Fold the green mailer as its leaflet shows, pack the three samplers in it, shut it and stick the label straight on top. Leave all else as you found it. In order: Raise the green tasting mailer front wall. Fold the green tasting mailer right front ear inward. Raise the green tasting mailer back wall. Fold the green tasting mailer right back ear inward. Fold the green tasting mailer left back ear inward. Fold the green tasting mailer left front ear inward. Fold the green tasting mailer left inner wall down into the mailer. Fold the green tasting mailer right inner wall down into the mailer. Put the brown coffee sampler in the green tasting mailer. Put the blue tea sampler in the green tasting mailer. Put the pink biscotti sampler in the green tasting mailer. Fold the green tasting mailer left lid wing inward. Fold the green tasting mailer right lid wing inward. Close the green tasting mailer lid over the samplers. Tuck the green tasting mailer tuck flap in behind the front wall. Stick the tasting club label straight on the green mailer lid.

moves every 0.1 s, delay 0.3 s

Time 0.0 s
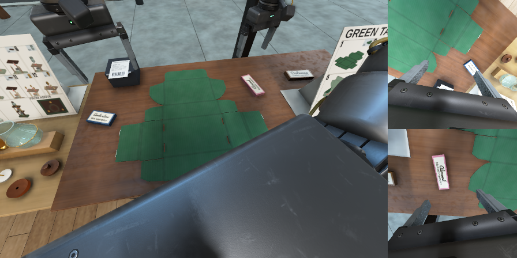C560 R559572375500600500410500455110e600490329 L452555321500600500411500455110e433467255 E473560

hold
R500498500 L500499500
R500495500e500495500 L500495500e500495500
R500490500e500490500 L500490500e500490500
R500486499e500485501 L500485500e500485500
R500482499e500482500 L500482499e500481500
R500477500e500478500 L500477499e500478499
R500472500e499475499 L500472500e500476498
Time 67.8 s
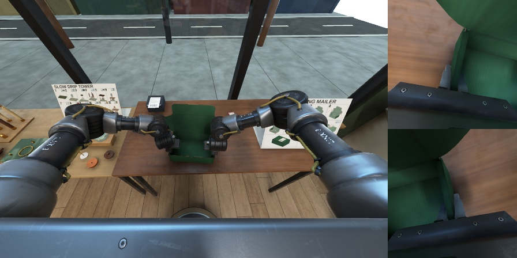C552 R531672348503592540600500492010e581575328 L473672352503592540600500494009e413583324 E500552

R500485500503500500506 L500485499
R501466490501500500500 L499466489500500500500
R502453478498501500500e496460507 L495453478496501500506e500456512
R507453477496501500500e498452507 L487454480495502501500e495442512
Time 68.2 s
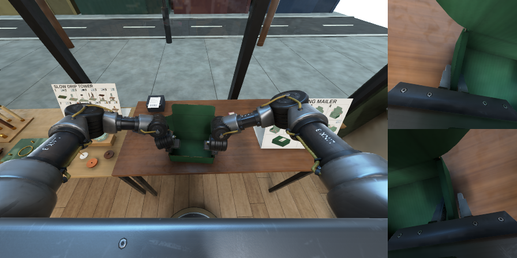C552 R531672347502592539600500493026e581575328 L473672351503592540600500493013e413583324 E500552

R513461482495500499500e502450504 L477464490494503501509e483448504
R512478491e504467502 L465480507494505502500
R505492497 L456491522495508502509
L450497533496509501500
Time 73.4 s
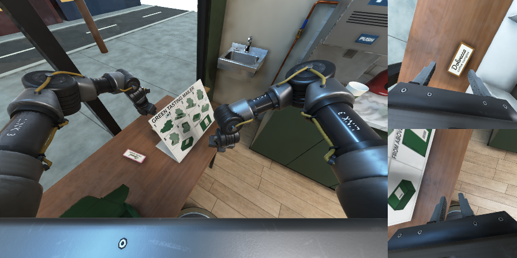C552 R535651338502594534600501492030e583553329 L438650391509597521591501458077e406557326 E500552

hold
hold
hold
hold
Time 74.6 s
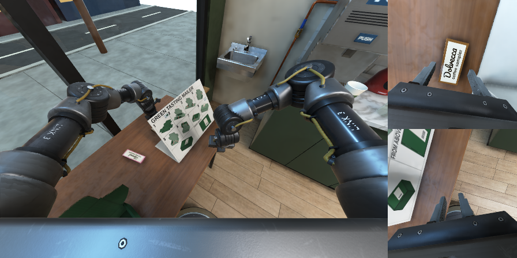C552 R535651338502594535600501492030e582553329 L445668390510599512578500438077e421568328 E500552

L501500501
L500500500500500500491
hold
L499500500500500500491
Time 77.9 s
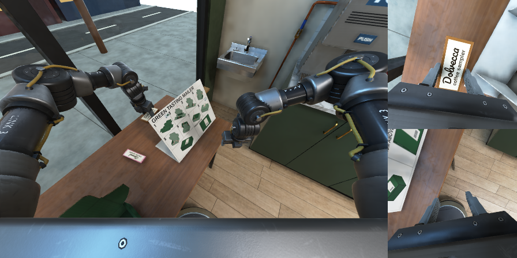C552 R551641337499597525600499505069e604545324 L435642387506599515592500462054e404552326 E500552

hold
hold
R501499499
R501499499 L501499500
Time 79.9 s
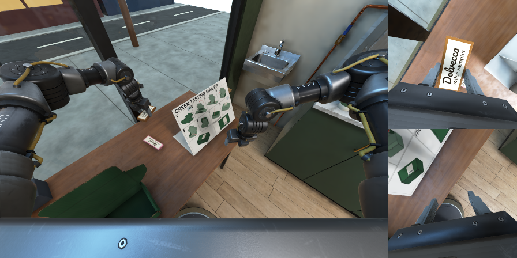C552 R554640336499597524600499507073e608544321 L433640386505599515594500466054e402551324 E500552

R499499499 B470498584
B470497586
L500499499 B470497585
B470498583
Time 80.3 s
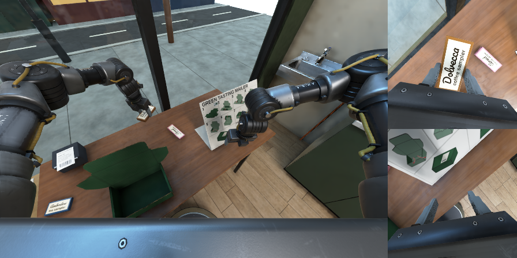C552 R554640336499597524600499507073e605544323 L433639386506599515594500466054e399551320 E500552

B472498578
L502499500 B473498576
B475498571
B478498563
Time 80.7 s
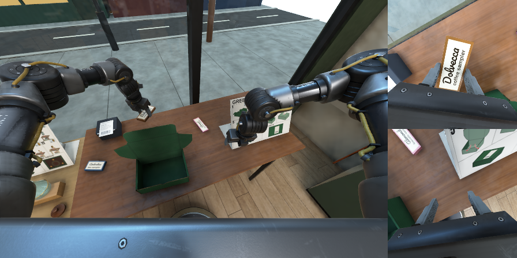C552 R554640336499597524600499507073e608543322 L433639386506599515594500466054e402551324 E500552

B480498556
L502500500 B483499547
R502500500 B487499536
L503499501 B491499528
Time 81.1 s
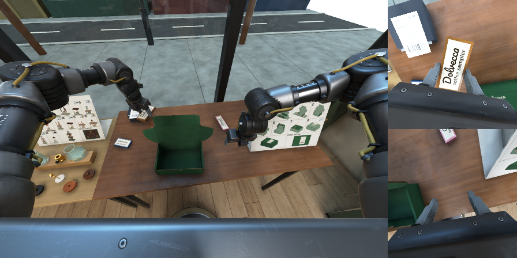C552 R554640336499597524600499507073e606543323 L433639386506599515594500466054e400551321 E500552

B494499520
R501501500
L501500501
hold
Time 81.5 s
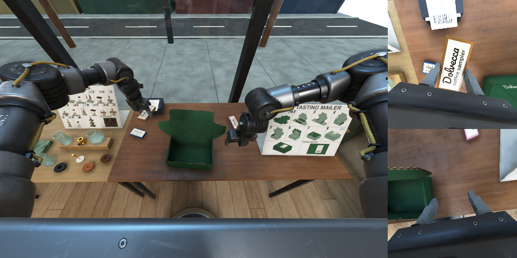C552 R554639336499597524600499507073e608544322 L433639386506599515594500466054e402551325 E500552

R501500500
hold
hold
hold
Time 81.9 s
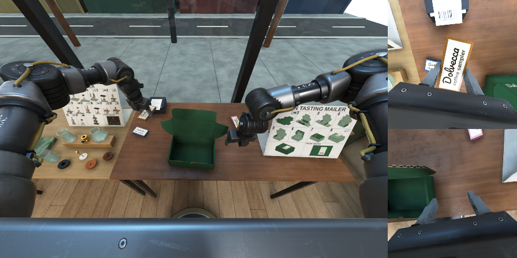C552 R554640336499597524600499507073e608544322 L434639386506599515594500466054e403551325 E500552

hold
hold
R515502516499499500500 L506501476500498500500 B500500500
R529505533499498500504 L512503452500496500500
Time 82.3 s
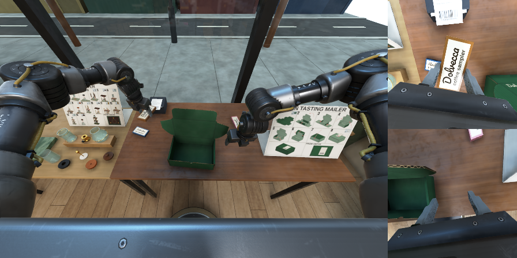C552 R554640336499597524600499507073e609544322 L434639387506599515594500466054e403551325 E500552

R538506542498498500500 L515504438500496500500
R536506541498498500500 L516503438499496500500
R529509544498498500500 L516504439499495500500
R522513548499498500500e496507503 L516505440499495500500e489503494
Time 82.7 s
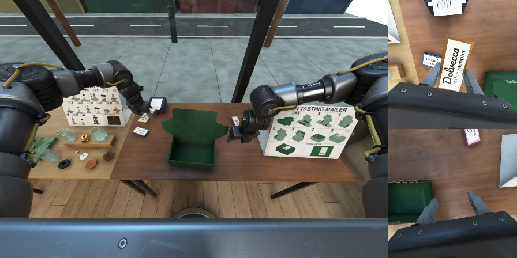C552 R558640340499597523600499508073e614545319 L435640381505599515595500468054e397551322 E500552

R515516551499497500500e484509510 L521504444499495500500e499502501
R512517551499497500500 L529503451499495499500e514496509
R511519551499498500500 L542503463499495500500e535492520
R512519552499498500500 L553503474499496500500e550495525
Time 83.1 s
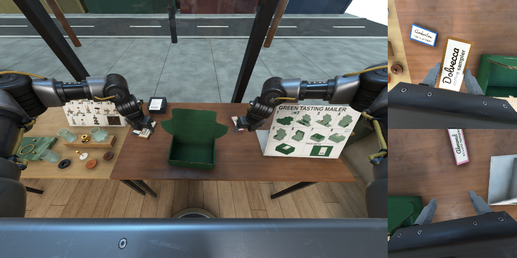C552 R572645360498598519599500511077e618548317 L442641353504599516597501475054e388553318 E500552

R512520551499498500500 L559505488499496500500e561498526
R510520548498498499500 L559507497499496500500e565494522
R505511533 L559505504500495500500e567494518
L557510504500495500500
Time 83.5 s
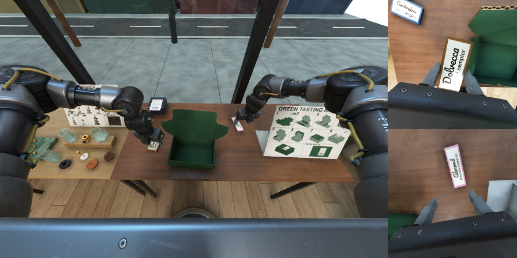C552 R577653381497599517599500515077e607554323 L457644338503599516598500482054e400552324 E500552

R500499502 L540525503
R500500498501500500500 L520545502
L504555503
R498500501 L498556503
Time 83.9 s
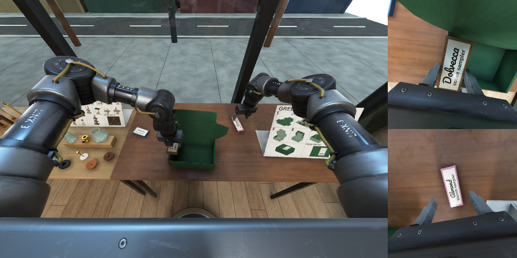C552 R580658394497599514599500517077e591562327 L481647338501599515599500488054e426552330 E500552

L497545502
L498530500501500500510
L500515499501500500508
hold
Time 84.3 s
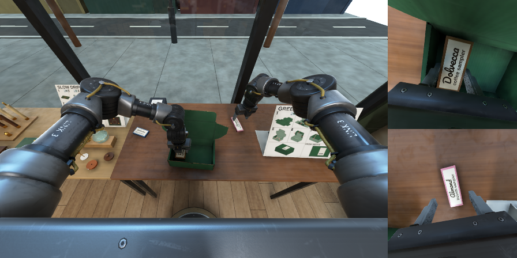C552 R579658394497599515599500517077e591562327 L486667339501599515599500489054e433568330 E500552

hold
hold
hold
hold
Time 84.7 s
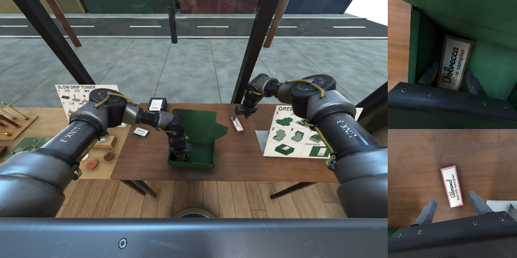C552 R579658394497599515599500517077e591562328 L486675339501599516599501489062e433574329 E500552

hold
hold
L499500500
R499500501 L498501501
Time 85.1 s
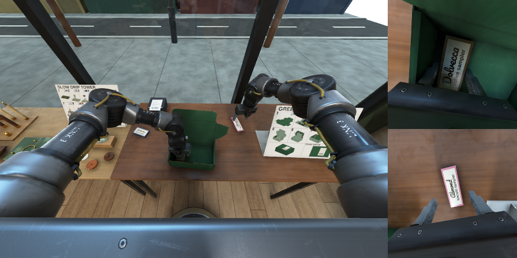C552 R580658394497599515599500517077e591562328 L486675339501599516599500489062e433574329 E500552

hold
hold
hold
L500475499
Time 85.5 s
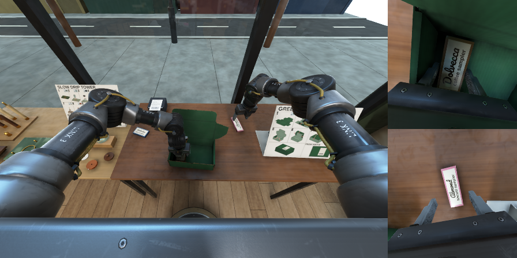C552 R579658394497599515599500517077e591562328 L486675339501599516599500489062e433574329 E500552

L500450498500500499500
L497439498500500499500
L489448497499498500500
L473467499499490501500
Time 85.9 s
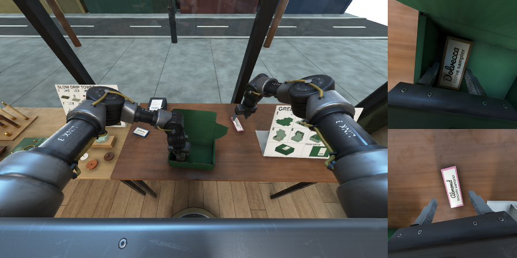C552 R579659394497599515599500517077e591562328 L486669339501599516599500489062e433572329 E500552

L458486501499480500505e466485496
L445502502500475500500
R499499500 L439509502500473500500
L438510504500473500500
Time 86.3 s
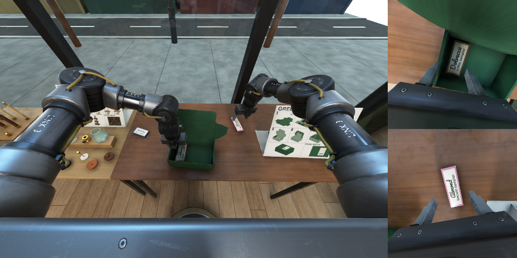C552 R579658394497599515599500517077e590562328 L478652339500599516600500498062e425558331 E500552

L439509508500473500504
L445505518499474501500
L448502529499473501500
L453500539500473500500e482496491
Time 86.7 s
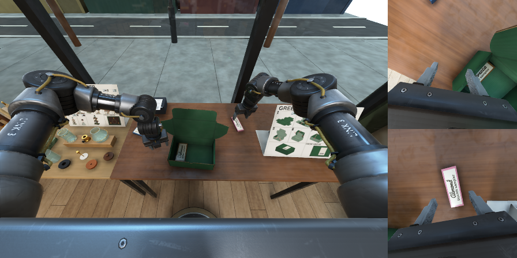C552 R579657394497599515599500517077e591561328 L458653340496599515595499530067e407557326 E500552

L457500544500474500504
L461501549500473501500
L466504550500474501500
L469506554501474501500
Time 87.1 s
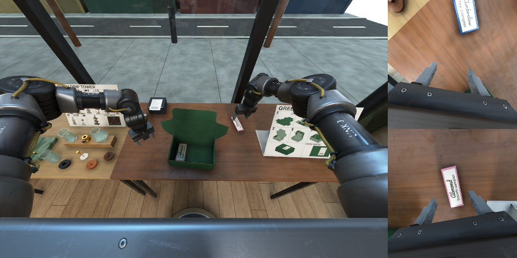C552 R579658394497599515599500517077e591562328 L434656353490599511574500567075e395559321 E500552

L472507551501475500500e534509515
L483505533501484500500
L494500514
hold
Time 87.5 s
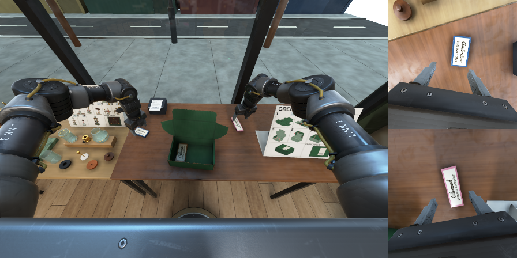C552 R579659394497599515599500517077e591562328 L422657371487599507549501587075e400561323 E500552

hold
hold
hold
hold
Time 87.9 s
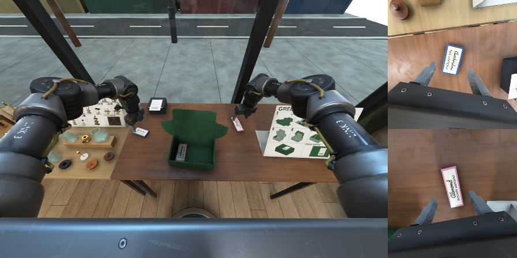C552 R579658394497599515599500517077e591562328 L417658379486599505536500593075e406562326 E500552

L501501501
hold
hold
hold
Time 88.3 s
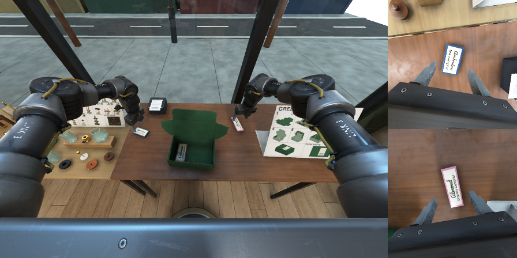C552 R579658394497599515599500517077e591562328 L417658379486599505536500593075e406562325 E500552

R501523501 L500522500
R502544501e483538498 L500543499500500501500
R502549500e480543496 L500548498
R501534502 L501534501
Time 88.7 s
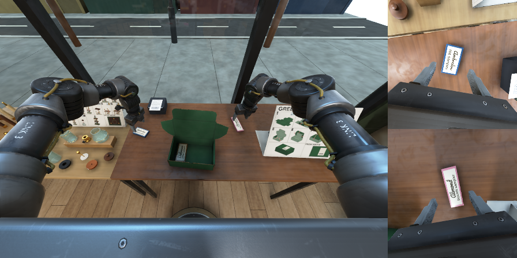C552 R579659394497599515599500517077e591562328 L417659380486599506536500593075e407562326 E500552

R500515501 L501515501
L500506498
hold
R500500500501500500491 L500500500500500500491
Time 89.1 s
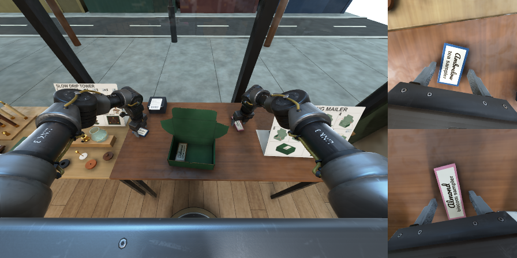C552 R580673394497599515599500517077e583574326 L418673379485599505536501593075e412572325 E500552

hold
L500500500500500500491
L500499499501500500491
R500499499500500500491 L500499499501500500491
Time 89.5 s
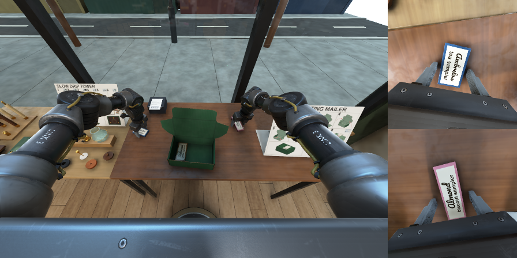C552 R580674395497599516599500517077e582576327 L418674379485599505536501593066e413573326 E500552

L500500500500500500491
R500500500500500500491 L500500500500500500491
hold
R500500500500500500491 L500500500500500500491
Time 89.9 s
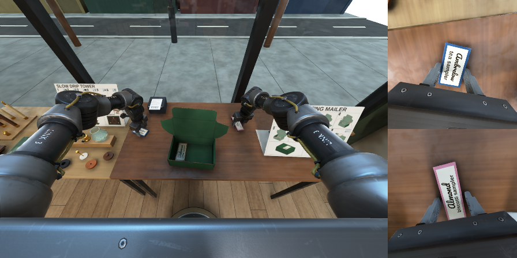C552 R580674395497599516599500517059e583576327 L418674379485599506536500593053e412573326 E500552

hold
R500500500500500500491
hold
R500498500 L500498500
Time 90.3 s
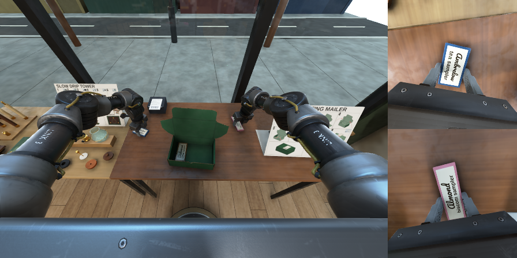C552 R580674395497599516599500517044e583576327 L418674379485599506536500593052e412573326 E500552

R500488499 L500488500
R501474500 L500475500
R501458500 L500459499
R500453498 L501453499
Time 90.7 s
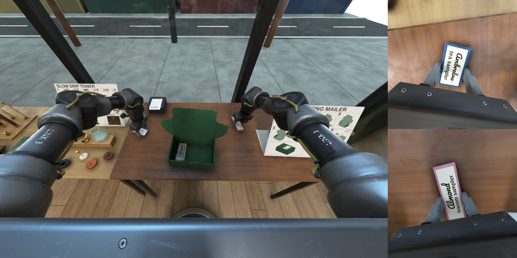C552 R580673394497599516599500517044e583576327 L418674379485599506536500593052e412573326 E500552

R500466499 L500466500
R500487499 L500486500
hold
hold
